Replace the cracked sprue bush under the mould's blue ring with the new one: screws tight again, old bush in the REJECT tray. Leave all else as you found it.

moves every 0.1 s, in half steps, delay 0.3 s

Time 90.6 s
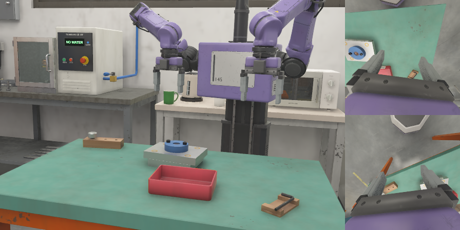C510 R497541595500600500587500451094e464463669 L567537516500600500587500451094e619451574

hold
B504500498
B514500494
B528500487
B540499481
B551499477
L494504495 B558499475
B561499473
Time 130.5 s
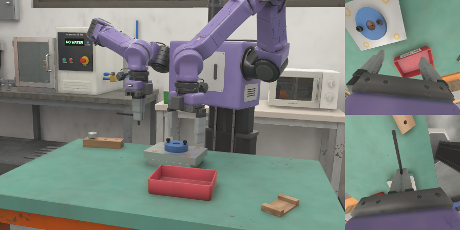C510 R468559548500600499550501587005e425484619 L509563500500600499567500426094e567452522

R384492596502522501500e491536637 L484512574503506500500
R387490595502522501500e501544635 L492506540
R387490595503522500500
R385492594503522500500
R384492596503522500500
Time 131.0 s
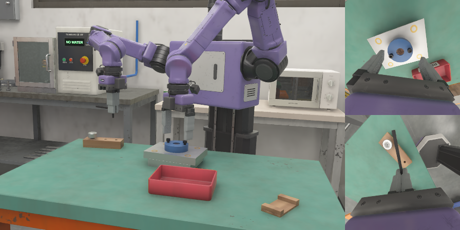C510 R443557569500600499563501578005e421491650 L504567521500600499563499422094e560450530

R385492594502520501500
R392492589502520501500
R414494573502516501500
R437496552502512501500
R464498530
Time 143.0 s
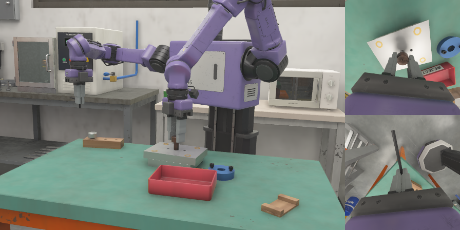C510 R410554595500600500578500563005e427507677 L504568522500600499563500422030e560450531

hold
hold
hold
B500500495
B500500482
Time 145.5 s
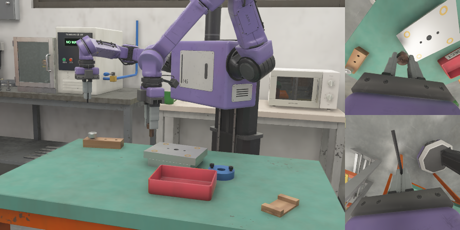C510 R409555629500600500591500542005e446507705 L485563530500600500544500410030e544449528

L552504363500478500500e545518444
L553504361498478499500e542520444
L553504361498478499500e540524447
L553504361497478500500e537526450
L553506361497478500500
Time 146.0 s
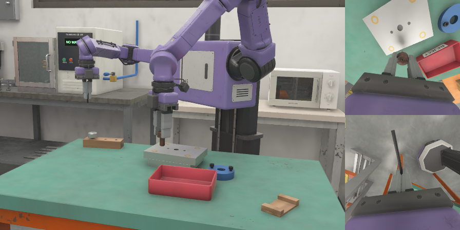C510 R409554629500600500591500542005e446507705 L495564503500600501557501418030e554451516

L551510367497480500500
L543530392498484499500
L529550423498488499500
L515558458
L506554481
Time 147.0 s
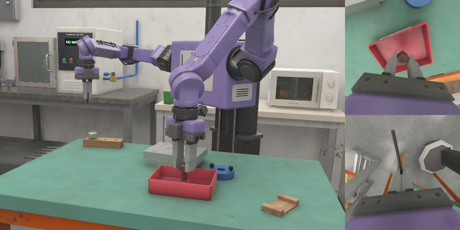C510 R409554629500600500591500542005e446507705 L508576469500600500571499429030e558462502

L500504500
L500510500
L500516500
L500518500
L500518500
L500516500
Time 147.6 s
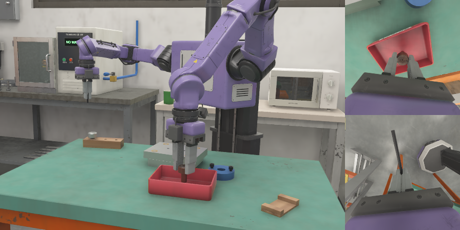C510 R409554629500600500591500542005e446507705 L508578469500600500571499429030e558463501

L500510500
hold
hold
hold
L500492500
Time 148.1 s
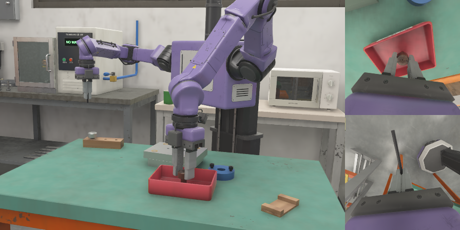C510 R409554629500600500591500542005e446507705 L508581469500600499571499429030e556464500

hold
L500492500
hold
hold
hold
L500508500500500500518
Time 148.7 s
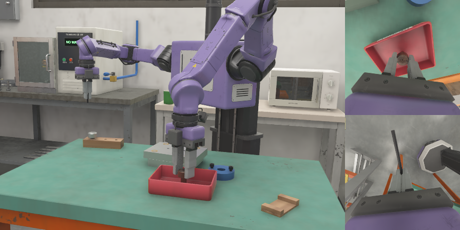C510 R409554629500600500591500542005e446507705 L508580469500600500571499429030e557464501

hold
hold
hold
hold
hold
L500498500
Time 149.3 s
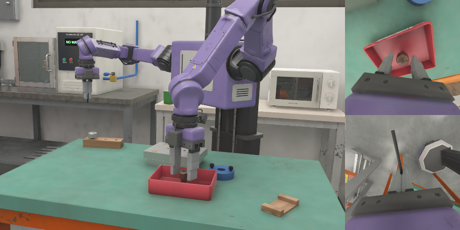C510 R409554629500600500591500542005e446507705 L508581469500600499571499429048e556464500

L500488500
L500472503
L490450515500502500500
L476434532500504500500
L450444562500510500500
L428468591500514500500
L414490610500516500500e442486537
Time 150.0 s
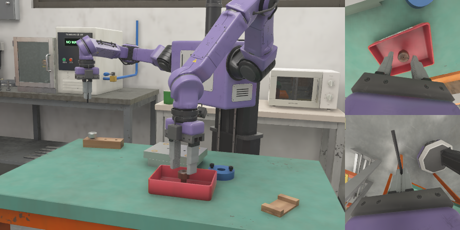C510 R410554629500600500591500542005e446507705 L507574471500600499570500429048e558460503

L407500618500518500500e433494538
L406502619502518501500
L406502619502518501500
L406500619502518501500
L403500620500518500500
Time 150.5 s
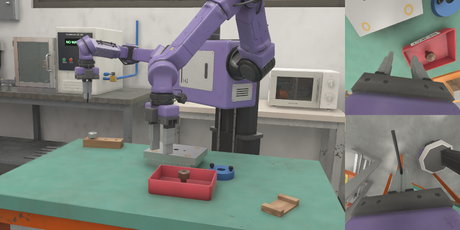C510 R409555629500600500591500542005e446507705 L489570493500600499561499421048e546457512

L403500620500518500500
L405502621502518501500e432522549
L406502619502518501500e434528549
L406500619502518501500e435534552
L404500618502518501500e433538556
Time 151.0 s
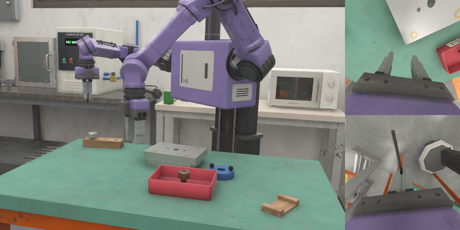C510 R409554629500600500591500542005e446507705 L468570518500600499550499414048e530459524

L403500620502518501500e434544559
L405500621502518501500e436552556
L405500621502518501500e438568539
L407500618502516501500e440584527
L411500611502516501500e444594523
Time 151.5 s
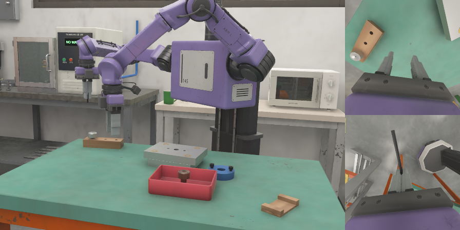C510 R409554629500600500591500542005e446507705 L447570544500600499538499408048e516468536

L426500589500512503500e452588522
L445500564499510502500e466572521
L469500534
L485500514
hold
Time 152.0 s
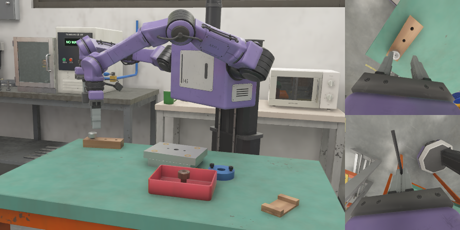C510 R409555629500600500591500542005e446507705 L430570566501600500528500404048e504485542

hold
hold
L501510498
L500522497e498516490
L500536497e495530485
L498544499e493540484
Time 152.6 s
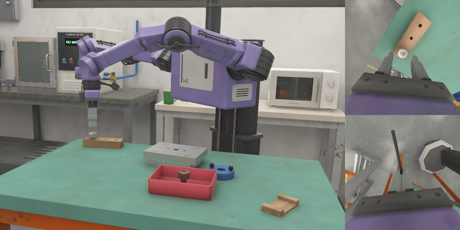C510 R409554629500600500591500542005e446507705 L428571568500600499527499404048e503488543

L498544499e493540486
L498536499e495532490
L500522500
hold
hold
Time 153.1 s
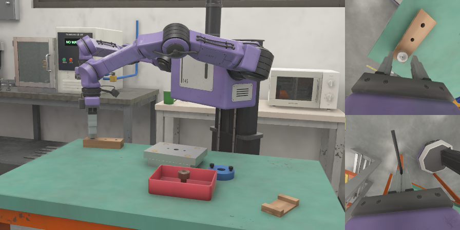C510 R409555629500600500591500542005e446507705 L428578567500600499527499404048e502496540

hold
L500500500500500500460
L500500500500500500460
L500500500500500500464
hold
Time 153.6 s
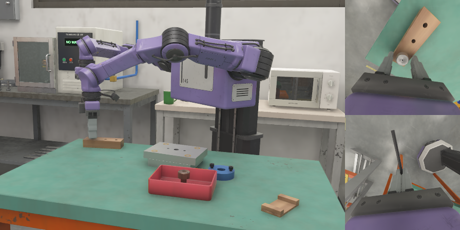C510 R409554629500600500591500542005e446507705 L428580568500600499527499404036e501496540

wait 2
L500484500
L500468500
L501446498
L501434498
L501434498
L500446500
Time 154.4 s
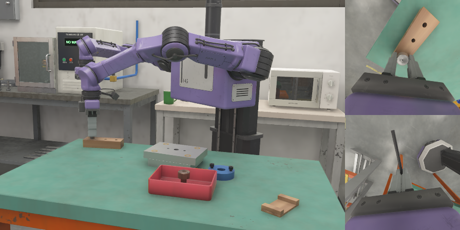C510 R409555629500600500591500542005e446507705 L427577567500600499527499404030e502494540

L500466500
hold
hold
hold
hold
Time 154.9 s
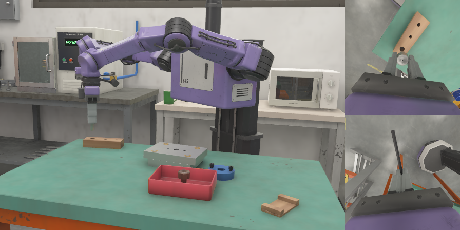C510 R409554629500600500591500542005e446507705 L428566567500600499527499404030e503489540

B500500505
B500500518
L501500498 B500500537
R501498496 L502500494 B500500552
R501498493 B500500559
B500500558
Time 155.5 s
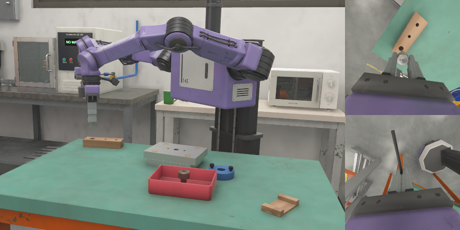C510 R409555625500600499589500545005e442507699 L429566564500600499530499405030e507489538

B500500549
B500500533
B500500514
R500500506 L498498506
hold
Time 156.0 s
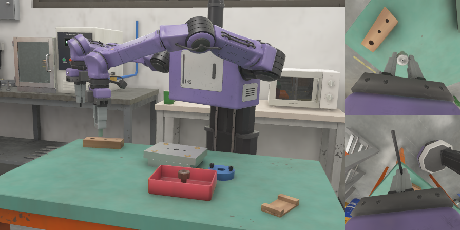C510 R410554596500600500579500562005e428506677 L442566540500600500549500413030e523488531

hold
hold
hold
L517498496
L535498490500498500500
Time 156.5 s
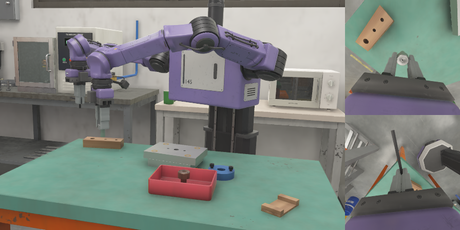C510 R410554595500600500578500563005e428507677 L442566540500600499550499413030e523488531

L571498479500494500500
L603498469500492500500
L625496462500490500500e587428435
L634496460501490498500
L639496461501490498500
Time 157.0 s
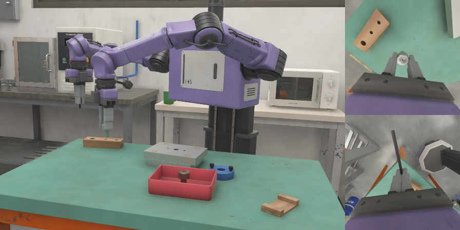C510 R410555595500600500578500563005e428507677 L450566537500600499551499414030e530480525

L640496459501490498500e604444452
L640496459500490497500e609452459
L640498459500490497500e611460463
L633500461500490497500e608468472
L619504465501492498500
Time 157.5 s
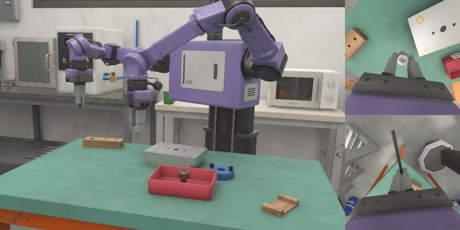C510 R410554595500600500578500563005e428507677 L478565529499600499557500418030e552467514

L586514476
L551524486
L522522493500498497500
hold
hold
